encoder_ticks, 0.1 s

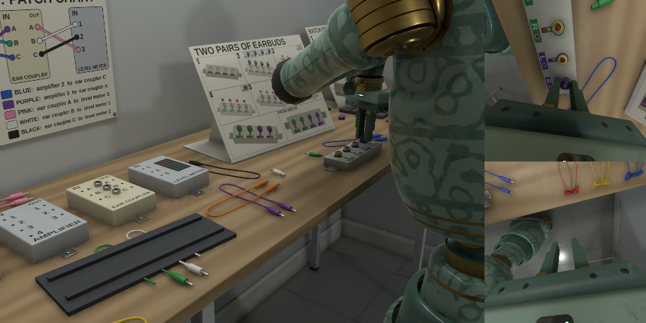R joints 129 101 -108 134 138 -125 64, 308 -414 193, 1 1 -100, 26 -97 -1, 25. L joints 70 -7 -81 86 103 -124 -145, 386 -107 42, 0 1 -100, 99 -10 0, 19. Torso joints 286. Base. Camera -366 832 405, 76 -55 -35, -59 -81 0
3516,3192,816,3572,3622,621,2774,25,2847,1970,1127,3024,3219,635,402,19,286,0,0,2048

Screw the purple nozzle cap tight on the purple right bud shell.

3516,3193,817,3573,3622,621,2775,25,2845,1969,1127,3023,3220,635,394,10,286,0,0,2048
